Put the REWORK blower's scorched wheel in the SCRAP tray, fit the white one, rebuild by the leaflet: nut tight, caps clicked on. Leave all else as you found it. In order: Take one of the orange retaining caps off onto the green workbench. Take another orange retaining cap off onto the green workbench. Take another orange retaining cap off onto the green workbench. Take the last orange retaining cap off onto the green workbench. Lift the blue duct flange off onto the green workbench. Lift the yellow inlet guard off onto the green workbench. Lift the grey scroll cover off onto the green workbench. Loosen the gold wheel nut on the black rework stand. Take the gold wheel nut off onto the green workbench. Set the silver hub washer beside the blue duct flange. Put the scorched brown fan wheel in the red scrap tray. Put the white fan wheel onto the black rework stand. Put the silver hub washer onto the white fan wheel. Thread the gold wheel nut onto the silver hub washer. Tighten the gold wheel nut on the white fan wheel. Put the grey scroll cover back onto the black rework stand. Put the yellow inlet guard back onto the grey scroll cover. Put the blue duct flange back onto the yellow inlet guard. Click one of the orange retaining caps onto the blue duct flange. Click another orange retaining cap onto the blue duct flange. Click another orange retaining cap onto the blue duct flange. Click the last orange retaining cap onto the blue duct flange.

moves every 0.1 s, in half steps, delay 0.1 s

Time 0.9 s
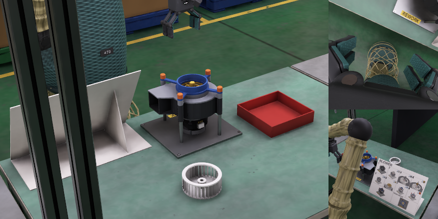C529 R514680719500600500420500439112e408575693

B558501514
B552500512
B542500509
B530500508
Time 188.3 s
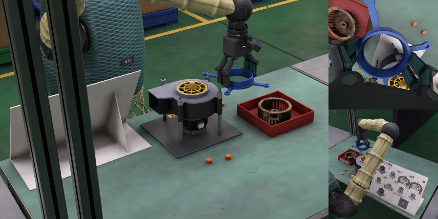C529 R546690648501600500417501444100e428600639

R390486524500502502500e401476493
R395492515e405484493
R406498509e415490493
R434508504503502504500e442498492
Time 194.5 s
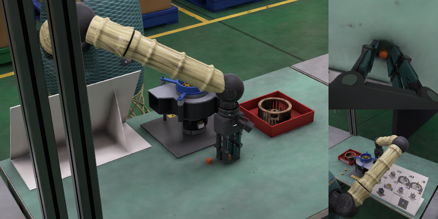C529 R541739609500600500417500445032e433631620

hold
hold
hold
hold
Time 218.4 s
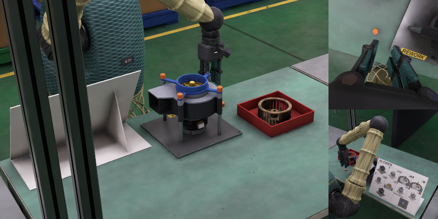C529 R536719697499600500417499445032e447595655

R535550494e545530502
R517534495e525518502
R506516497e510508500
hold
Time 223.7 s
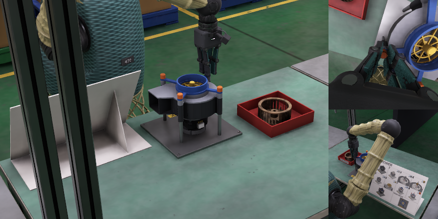C529 R530695674500600500417500445013e423593645

hold
hold
R500492500500500500519
hold
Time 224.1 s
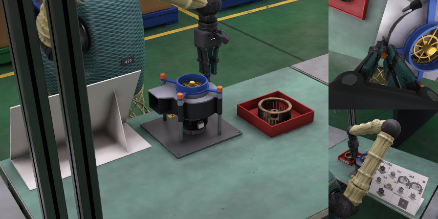C529 R530695674500600500417500445013e423593645

hold
hold
hold
hold
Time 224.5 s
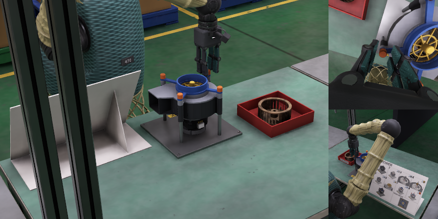C529 R530694674500600500417500445032e423593645

hold
R500486502
R500468502
R500440500e479486508
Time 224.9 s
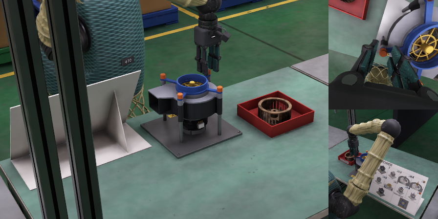C529 R530691674500600500417500445033e422591646

R500416500500500500540e473484511
R500406500500500500540e474480515
R500410502500500500540e478480516
R500432502500500500540e486484515
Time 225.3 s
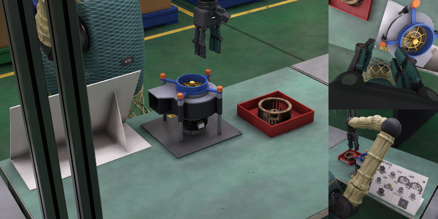C529 R530674674500600500417500445061e417589648

R500458500500500500539e494492509
R502482500
hold
hold
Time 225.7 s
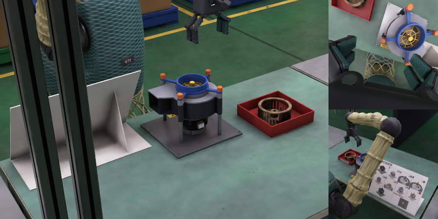C529 R530666674501600500417501445112e415586650

hold
hold
hold
hold
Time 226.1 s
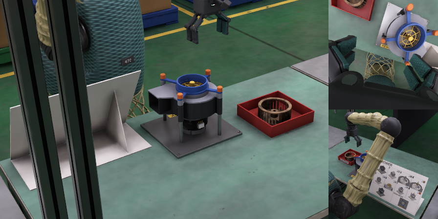C529 R530666674501600500417501445112e415586650

hold
hold
hold
hold
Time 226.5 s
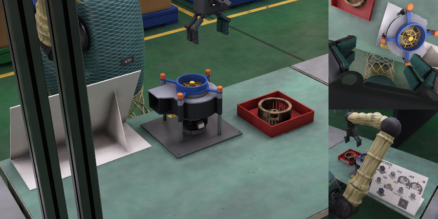C529 R530667674501600500417501445112e415586650

done
